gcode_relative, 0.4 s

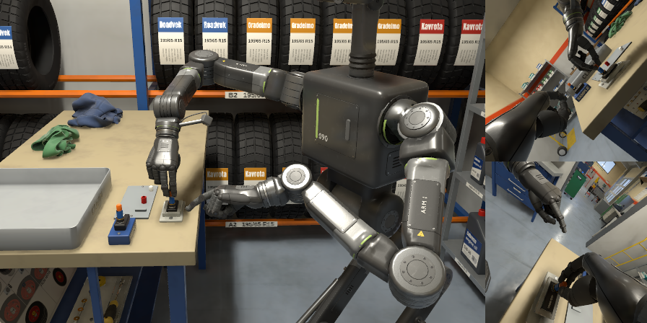R 454 -195 72, 0 -1 -100, 56 83 -1, 2, tips 15 38 125, 25 56 125, 6 55 125, -10 42 57, -22 41 52. L 440 0 62, 55 -17 -82, -62 58 -53, 0, tips 32 -78 95, 29 -110 122, 5 -40 64, -10 -38 59, -22 -37 55. Base. Camera 858 811 580, -49 -79 -37, -85 52 1

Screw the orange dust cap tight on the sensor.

T1 G91 G1 X-1.0 Y-0.3 Z0.4 A0.0 B0.5 C-28.9 S0.0
